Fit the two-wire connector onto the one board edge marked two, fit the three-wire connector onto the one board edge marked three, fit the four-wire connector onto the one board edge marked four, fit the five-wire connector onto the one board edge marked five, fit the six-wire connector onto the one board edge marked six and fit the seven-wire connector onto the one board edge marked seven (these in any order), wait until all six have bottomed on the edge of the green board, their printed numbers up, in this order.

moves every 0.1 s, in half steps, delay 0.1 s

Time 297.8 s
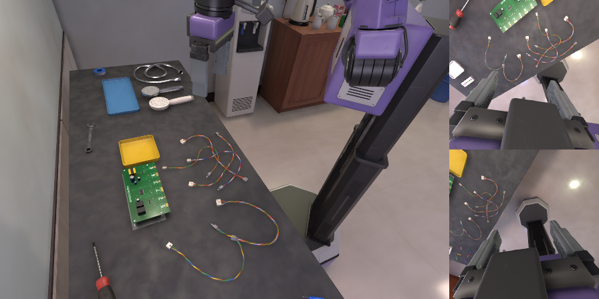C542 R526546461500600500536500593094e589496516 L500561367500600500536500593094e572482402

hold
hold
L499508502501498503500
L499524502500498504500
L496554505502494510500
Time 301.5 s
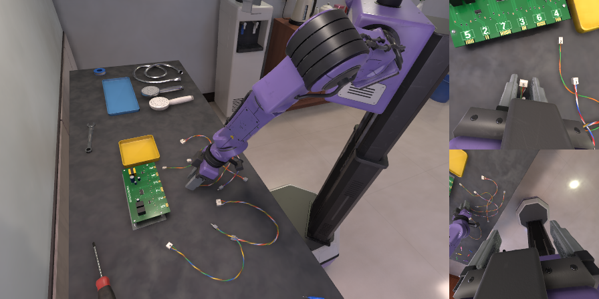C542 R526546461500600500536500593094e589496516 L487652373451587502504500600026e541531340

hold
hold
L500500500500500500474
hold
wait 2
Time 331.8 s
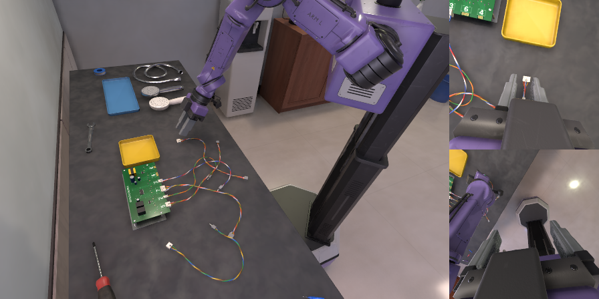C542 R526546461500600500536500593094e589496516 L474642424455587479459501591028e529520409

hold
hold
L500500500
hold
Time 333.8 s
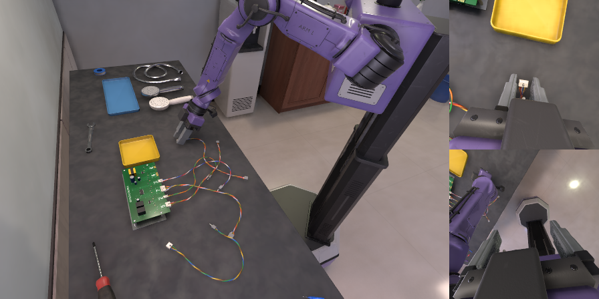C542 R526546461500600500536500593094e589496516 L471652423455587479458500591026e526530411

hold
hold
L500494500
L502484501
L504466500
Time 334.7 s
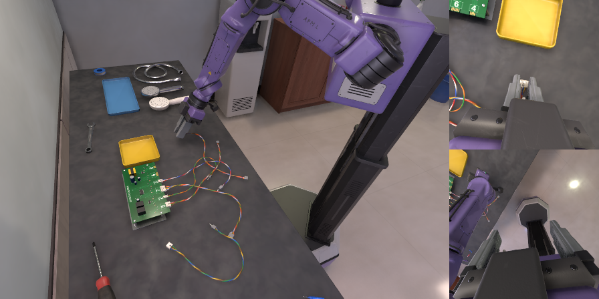C542 R526546461500600500536500593094e589496516 L471642420455587479458500591017e528521407

L486478388
L484492378
L483498373500502500500
L482500373
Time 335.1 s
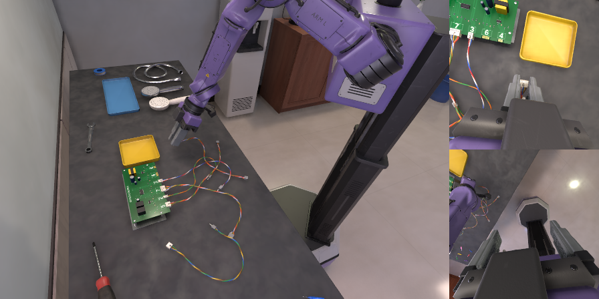C542 R526546461500600500536500593094e589496516 L469640401455587479458500591017e528517397

L483500373
L482508386
L481524408
L484536435
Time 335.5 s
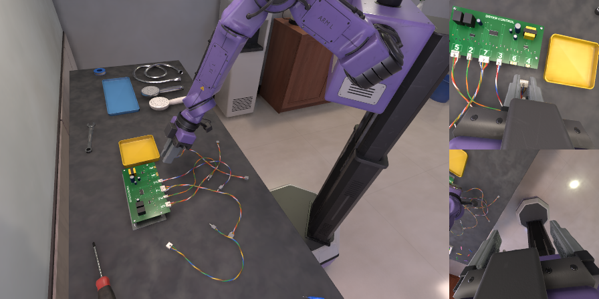C542 R526546461500600500536500593094e589496516 L466640384454587480459500591017e527517388

L485538465
L490528482
hold
hold
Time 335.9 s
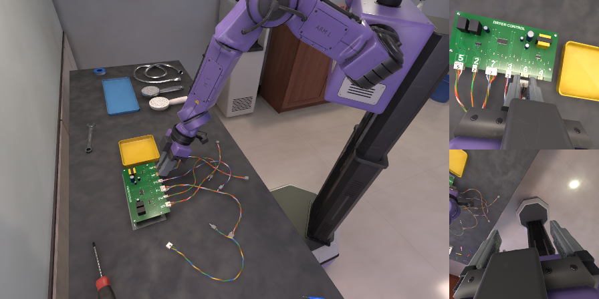C542 R526546461500600500536500593094e589496516 L464646378455587479459500591017e525523383

hold
hold
hold
L497502501499502502500
L496502500
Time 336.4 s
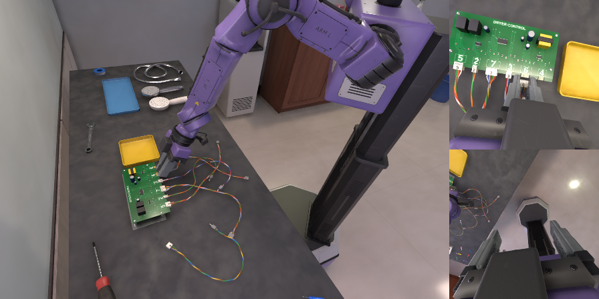C542 R526546461500600500536500593094e589496516 L464646378454587479459500591017e525523382

L492502498
L491500496
L489500495499500502500
L487500494
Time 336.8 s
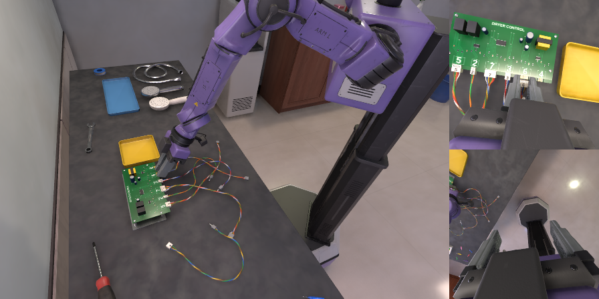C542 R526546461500600500536500593094e589496516 L463646377454586480459500591017e524524382

L483502494498500504500
L481502493
L477502492497500505500
L476504491
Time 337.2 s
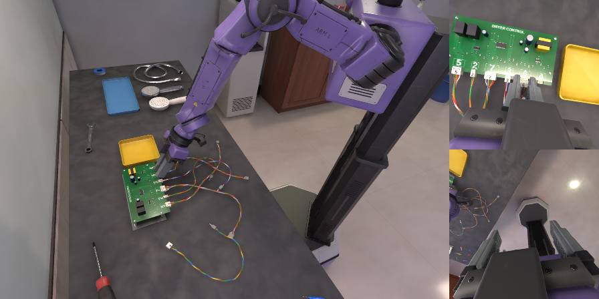C542 R527546461500600500536500593094e589496516 L462646377453586479459500591017e524524382

L476504491
L479502493
L493502497499500502500
L502500501501500498500
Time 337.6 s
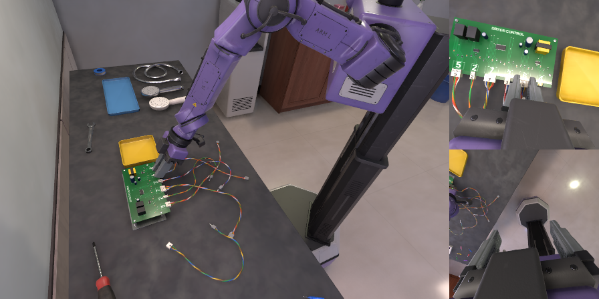C542 R527546461500600500536500593094e589496516 L461646377453586479459500591017e524525382

L504500502
hold
hold
hold
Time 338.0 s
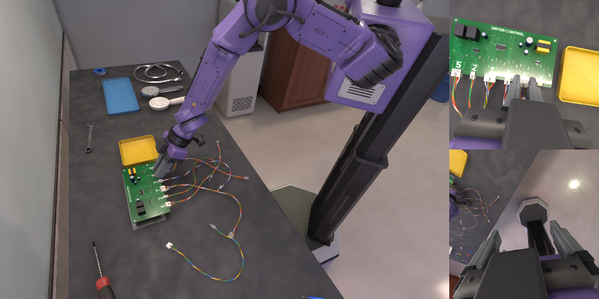C542 R526546461500600500536500593094e589496516 L461646377453586479459500591017e524524383

hold
hold
L504500502500500500515
L504500502500500500506
hold
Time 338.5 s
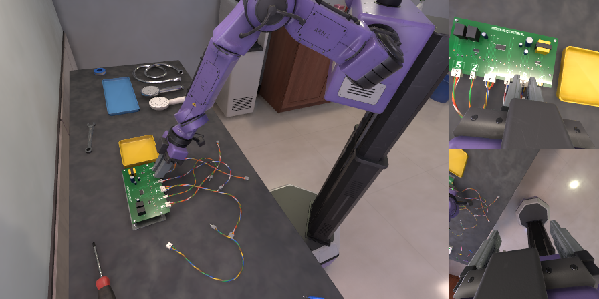C542 R526546461500600500536500593094e589496516 L461646377453586479459500591025e524524383

hold
L502494501
L507482503
L515462500
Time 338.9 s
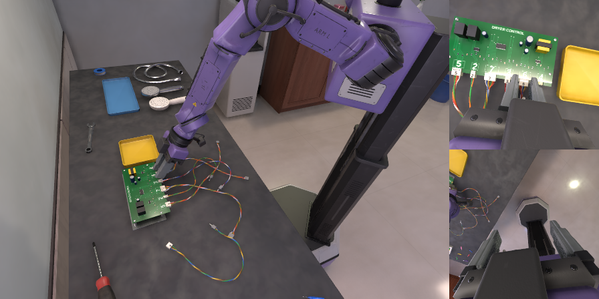C542 R526546461500600500536500593094e589496516 L462646377453586479459500591023e525523382

L525440489500504500500
L533436458500512500500
L535454419501524498500
L537478387501538498500
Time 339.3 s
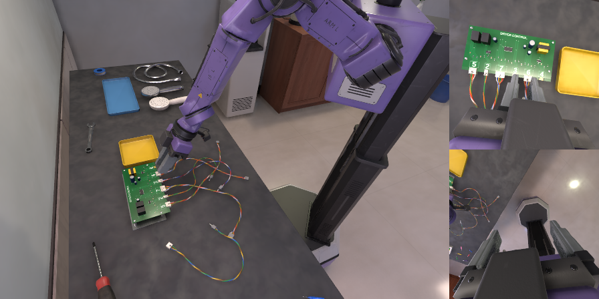C542 R526546462500600500536500593094e589496516 L466636372452586482465500594023e530514376

L535494371501552498500
L537502367501562498500
L539504368500566500500
L540504371498568499500
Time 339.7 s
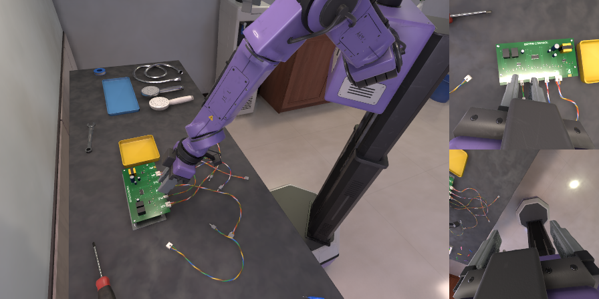C542 R526546461500600500536500593094e589496516 L472635350449586498496500600023e543515348

L542504372498568499500
L539514377499568497500e579558404
L538532388499564497500e552568429
L530540410501556498500e525566454
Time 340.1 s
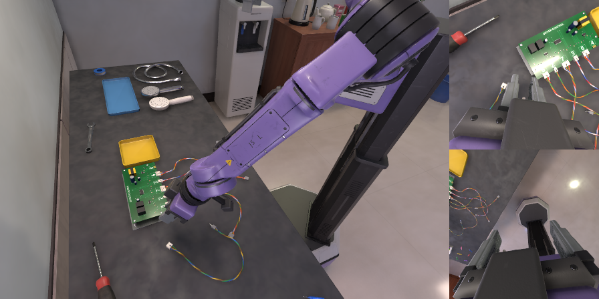C542 R526546461500600500536500593094e589496516 L478637330453587517533500594023e556524331

L522538438500542500500e505556474
L513524462500528500500e499536488
L508514482e495520496
hold
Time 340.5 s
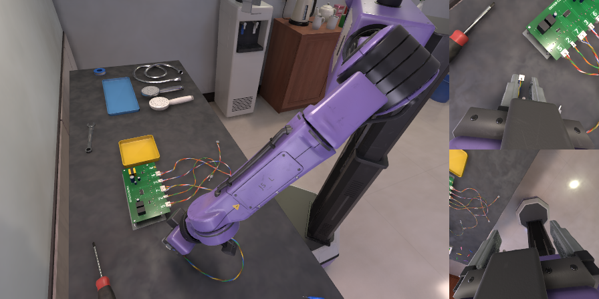C542 R526546461500600500536500593094e589496516 L481642322457587526551500586023e557532327

L501500498
hold
hold
L495516502
L491532505e483524503
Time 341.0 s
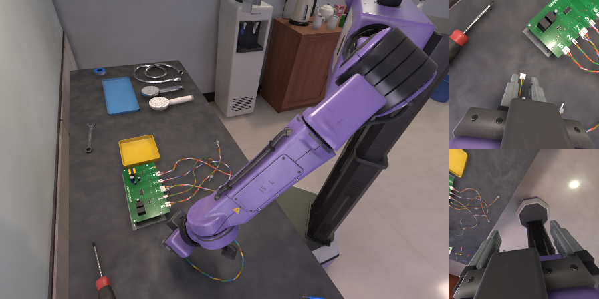C542 R526546461500600500536500593094e589496516 L481643321457587526552500586023e557532327

L488544508e476536504
L488546508e478536505
L489538506e483532503
L492528503
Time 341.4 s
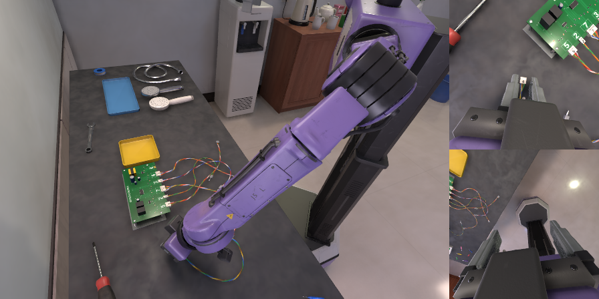C542 R526546461500600500536500593094e589496516 L479650323458587526552500586023e553538328

L497516503
hold
hold
hold
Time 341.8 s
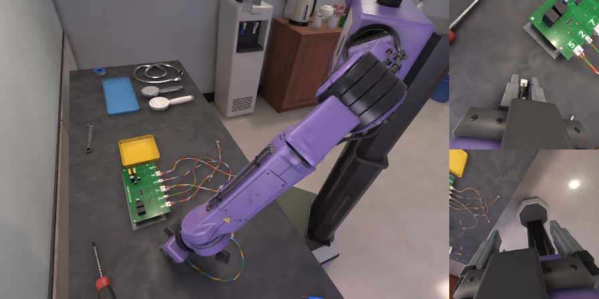C542 R526546461500600500536500593094e589496516 L479652323457587526552500586023e553540328

hold
hold
hold
L501498503
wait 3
L500500500500500500477
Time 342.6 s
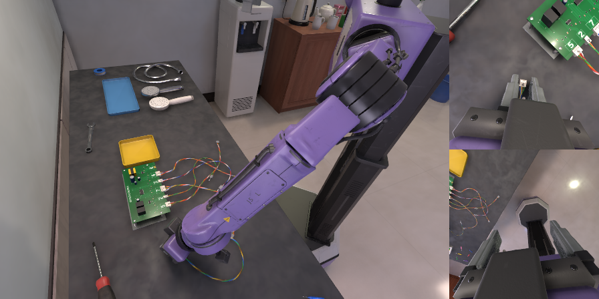C542 R526546461500600500536500593094e589496516 L479652323457587526552500586023e553540328

hold
hold
hold
L500498500
L503490499
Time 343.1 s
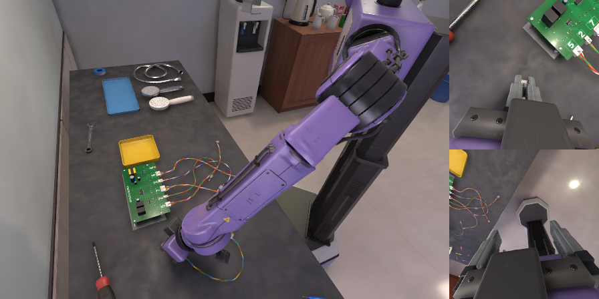C542 R526546461500600500536500593094e589496516 L479652323457587526552500586012e553540328

L505478498
L513454495500498500500
L517436497500496500500e502430519
L509434528500488500500e493416534
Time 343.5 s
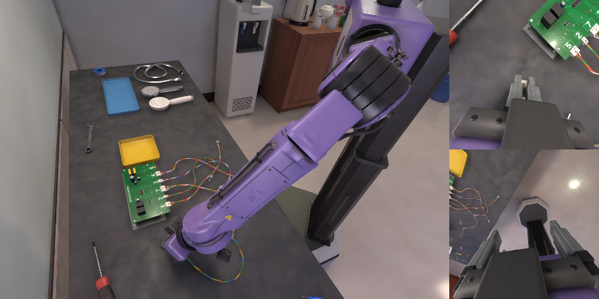C542 R526546461500600500536500593094e589496516 L480648323457587526551500586012e553533329

L494446566500478500500e484420543
L478466600500464500500
L468484617500452500500
L465496625500446500500
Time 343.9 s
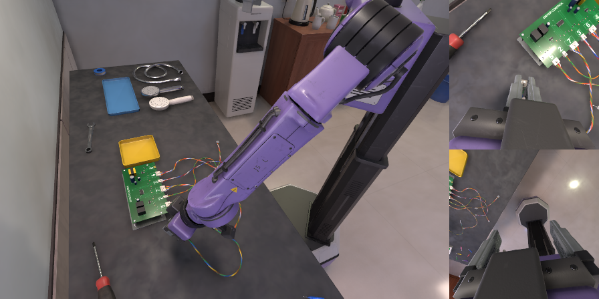C542 R526546461500600500536500593094e589496516 L478639333454586519539500592012e550523335

L464498626500442500500
L466498625500442500500
L466498627500440500500
L466498627500440500500
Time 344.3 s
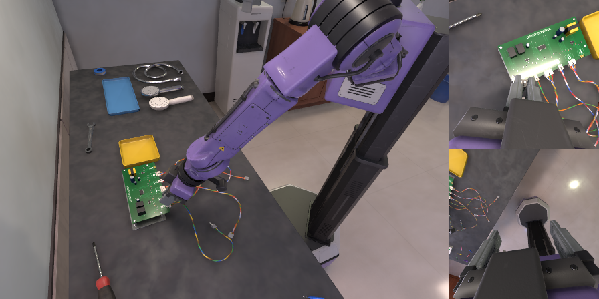C542 R526546461500600500536500593094e589496516 L473639351450586505511500599012e546521340

L466500627500442500500e430504591
L467500628501444498500e429504606
L469504624501450498500
L472520604501462498500
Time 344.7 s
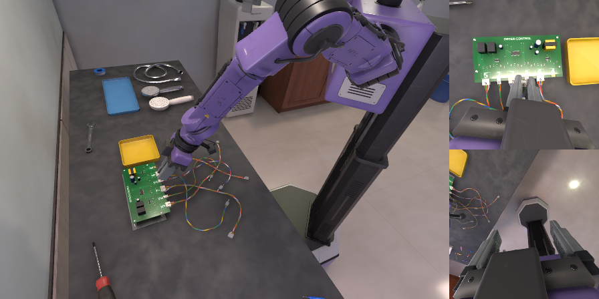C542 R526546461500600500536500593094e589496516 L465639373452587487474500597012e532522358

L476536577500474500500
L482542544
L487538518502492501500
L491524505502498501500
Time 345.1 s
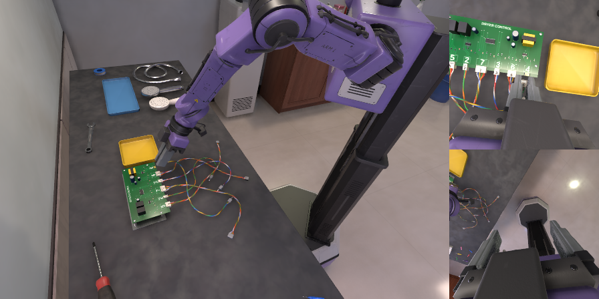C542 R526546461500600500536500593094e589496516 L461644385455587479460501592012e525528368

hold
hold
hold
hold
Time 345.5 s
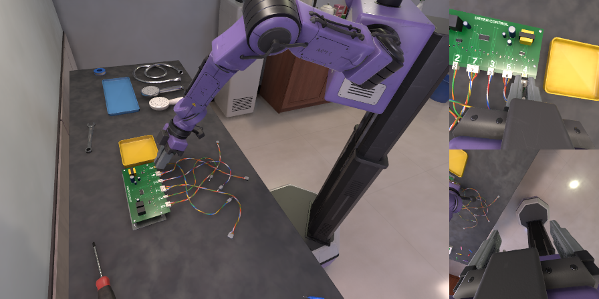C542 R526546461500600500536500593094e589496516 L461646385455587480459500591012e525530369

L499500497499500502500
L495500496497500505500
L493500497
L491500496
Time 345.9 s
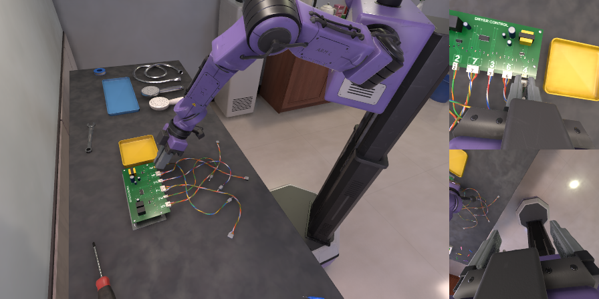C542 R526546461500600500536500593094e589496516 L460646385453586479459500591012e525530369

L488500497
L488500497499500502500
L486502496
L485502495500500504500
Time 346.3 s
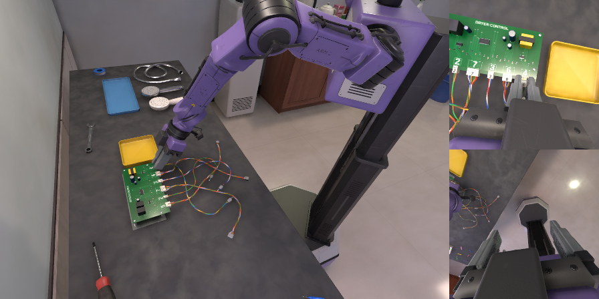C542 R526546461500600500536500593094e589496516 L459646384453585478459500591012e524530369

L481502493
L481502493
L481502493498500504500
L486502496
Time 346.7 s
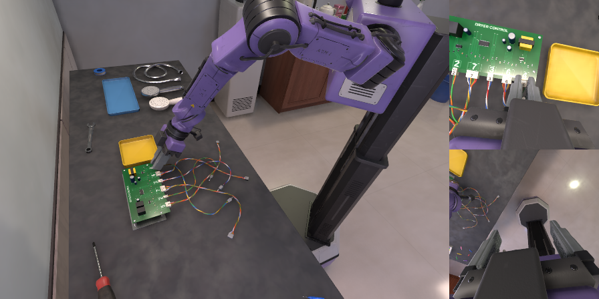C542 R527546461500600500536500593094e589496516 L458646384452585479459500591012e524531369

L494502499499500502500
L501500503500500500500
L503500503501500498500
hold
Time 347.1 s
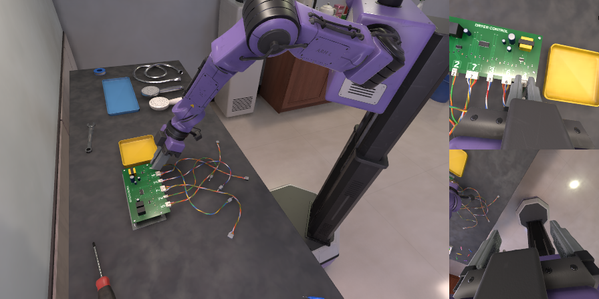C542 R526546461500600500536500593094e589496516 L458646384452585478459500591012e524530369

hold
hold
hold
hold
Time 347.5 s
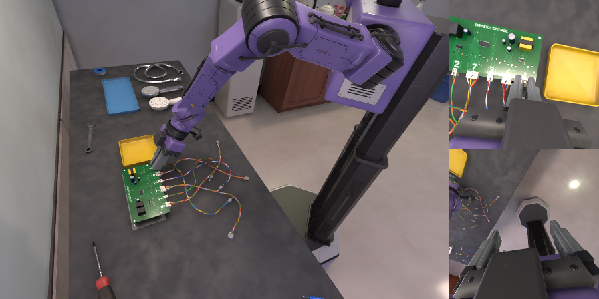C542 R526546461500600500536500593094e589496516 L458646384452585478459500591012e524531369

L503500503500500500514
L503500503500500500506
hold
hold
L503494499
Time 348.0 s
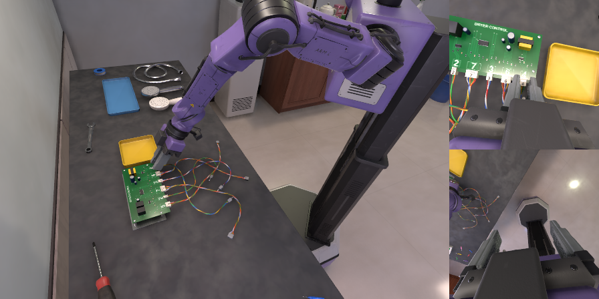C542 R526546461500600500536500593094e589496516 L458646385452585478459500591018e524530369

L506486501
L514466502
L528444506
L550430506500500500540
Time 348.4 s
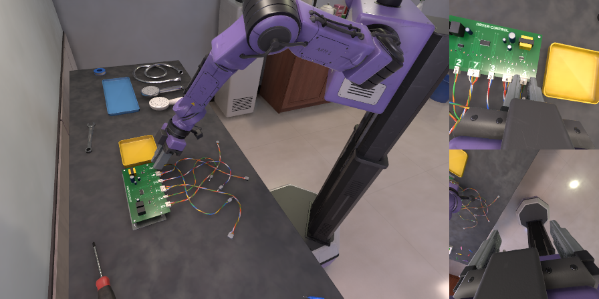C542 R526546461500600500536500593094e589496516 L460643385452585479459500591018e526526368

L575426499500500500540
L588430494500500500540
L592436492501500498540
L580448493501500498535e549448465
